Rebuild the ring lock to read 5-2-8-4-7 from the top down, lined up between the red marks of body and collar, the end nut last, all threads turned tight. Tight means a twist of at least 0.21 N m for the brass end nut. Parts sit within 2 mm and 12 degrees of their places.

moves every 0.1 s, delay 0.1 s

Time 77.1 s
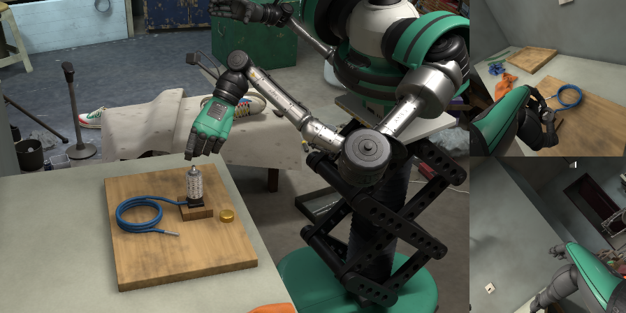C531 R496621661456501410416464541096t515488623i521606624m504606625r487607622l472604602e600672656 L478656516464593507521501598019t517477607i517432608m507455563r490458556l478458551e564642489

L523495488500479498500e496432477
L518499489500479498500e495442489
L508506491500481498500e491462501
L499511493500483498500e489480508
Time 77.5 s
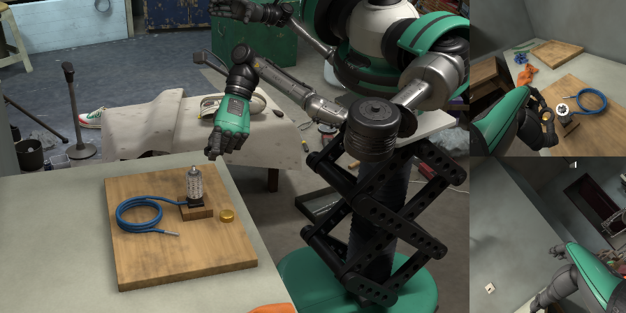C531 R496621661456501410416464541096t515488623i521606624m504606625r487607622l472604602e600672656 L487655512463593496493501600019t517477607i517432608m507455563r490458556l478458551e563620480

L496509496501489498500e491492508
L498504498
hold
hold
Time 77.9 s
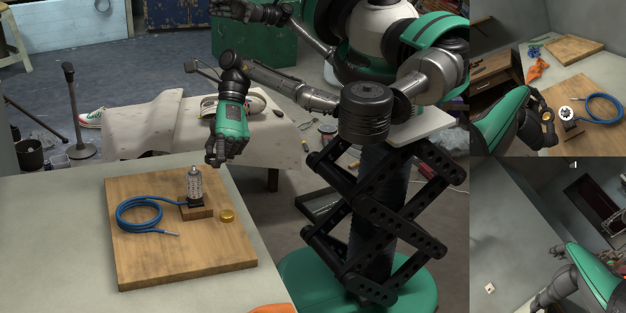C531 R495621661456501410416464541096t515488623i521606624m504606625r487607622l472604602e600672656 L487658510466594491477501597019t517477607i517432608m507455563r490458556l478458551e560614483

hold
hold
L494498498e498493502
L488497496500501500500e496487504
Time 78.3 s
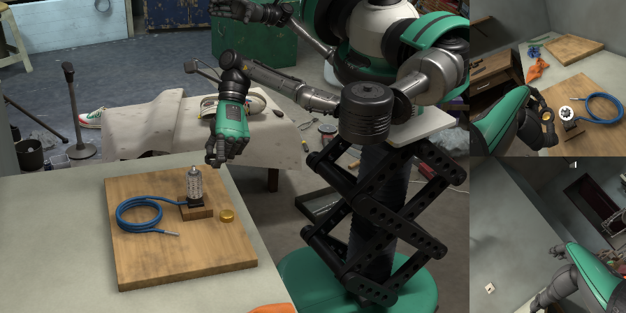C531 R496621661456501410416464541096t515488623i521606624m504606625r487607622l472604602e600672656 L487658510467594491477501597019t517477607i517432608m507455563r490458556l478458551e560614483

L483497495e494488506
L482499495
L483500496500501500500
L486500496
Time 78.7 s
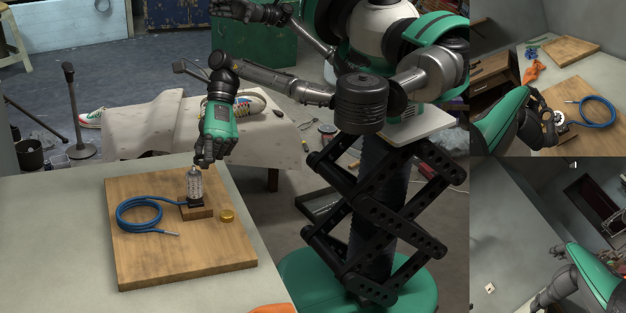C531 R496621661456501410416464541096t515488623i521606624m504606625r487607622l472604602e600672656 L480657508467594491478501598019t517477607i517432608m507455563r490458556l478458551e558611485

L491504497
L496507499
L499509500
L500509500
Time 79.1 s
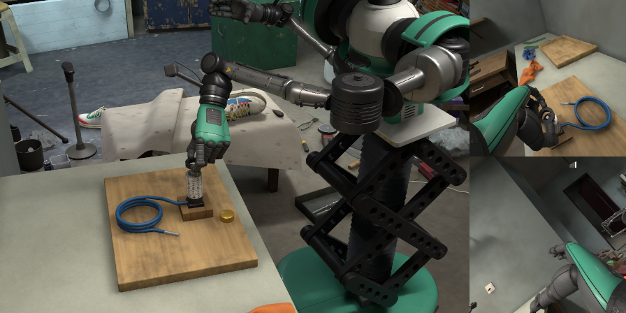C531 R496621661456501410416464541096t515488623i521606624m504606625r487607622l472604602e600672656 L477659507467594492479501598019t517477607i517432608m507455563r490458556l478458551e556611486

hold
L500502500
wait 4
L500501501501500500500
hold
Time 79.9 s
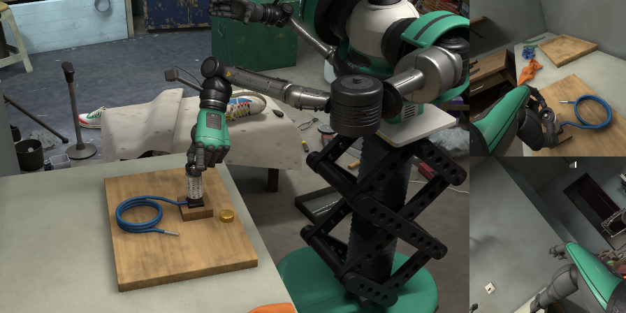C531 R496621661456501410416464541096t515488623i521606624m504606625r487607622l472604602e600672656 L477661507466594492479501598019t517477607i517432608m507455563r490458556l478458551e556613487

L500502500
hold
L500502500
L500502500
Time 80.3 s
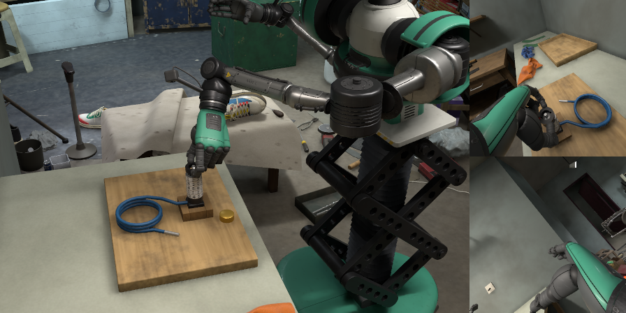C531 R496621661456501410416464541096t515488623i521606624m504606625r487607622l472604602e600672656 L477662507466594492479500598019t517477607i517432608m507455563r490458556l478458551e556613487

L500502500
L501502500
L501502500
L500503500
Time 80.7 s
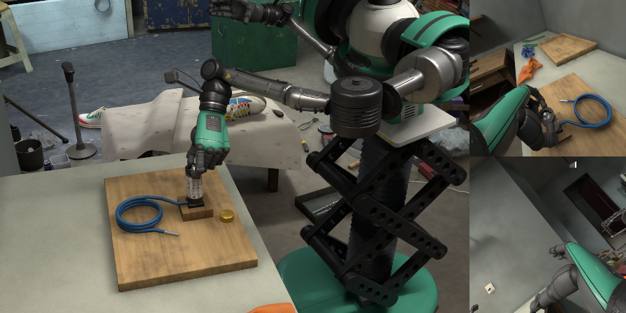C531 R496621661456501410416464541096t515488623i521606624m504606625r487607622l472604602e600672656 L477663507466594492479500598019t517477607i517432608m507455563r490458556l478458551e556613487

L500503500
L500503500
L500503500
hold
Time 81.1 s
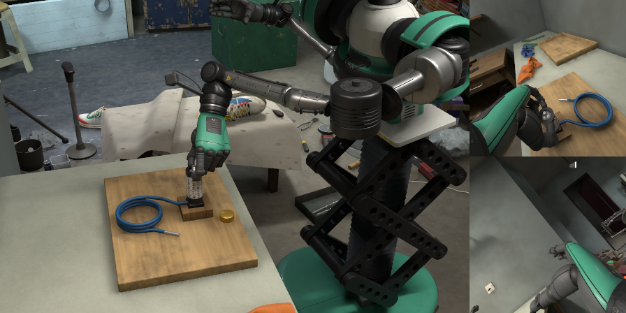C531 R496621661456501410416464541096t515488623i521606624m504606625r487607622l472604602e600672656 L477664507467594492479500598019t517477607i517432608m507455563r490458556l478458551e556614487

hold
L500500500
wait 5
L501500500t499495498i501507497
Lt500499500i500501500
L502499501t500501500i500499500
